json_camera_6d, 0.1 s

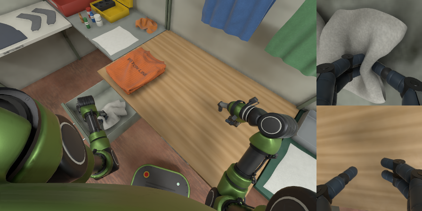R 306 41 641, 2 15 99, 66 74 -13, 39, tips 0 -28 145, 12 27 146, -12 28 147. L -375 94 960, 25 24 94, -64 77 -2, 9, tips 0 12 141, 12 -14 144, -12 -15 145. Base. Head 15 60. Camera 1557, 0 -50 -87
{"right": {"position": [0.306, 0.041, 0.641], "rotation": [0.753, -0.652, 0.085, 0.657, 0.743, -0.129], "gripper": 0.039, "thumb": [0.000, -0.028, 0.145], "index": [0.012, 0.027, 0.146], "middle": [-0.012, 0.028, 0.147]}, "left": {"position": [-0.375, 0.094, 0.960], "rotation": [0.728, 0.595, -0.342, -0.640, 0.768, -0.024], "gripper": 0.009, "thumb": [0.000, 0.012, 0.141], "index": [0.012, -0.014, 0.144], "middle": [-0.012, -0.015, 0.145]}, "base": [0.000, 0.000, 0.000], "head": [0.262, 1.049]}

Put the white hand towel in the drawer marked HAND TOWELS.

{"right": {"position": [0.306, 0.040, 0.641], "rotation": [0.753, -0.652, 0.085, 0.657, 0.742, -0.130], "gripper": 0.039, "thumb": [0.000, -0.029, 0.146], "index": [0.012, 0.027, 0.146], "middle": [-0.012, 0.027, 0.146]}, "left": {"position": [-0.371, 0.094, 0.962], "rotation": [0.728, 0.595, -0.341, -0.624, 0.781, 0.030], "gripper": 0.000, "thumb": [0.000, -0.004, 0.135], "index": [0.012, 0.000, 0.139], "middle": [-0.012, 0.001, 0.139]}, "base": [0.000, 0.000, 0.000], "head": [0.261, 1.049]}
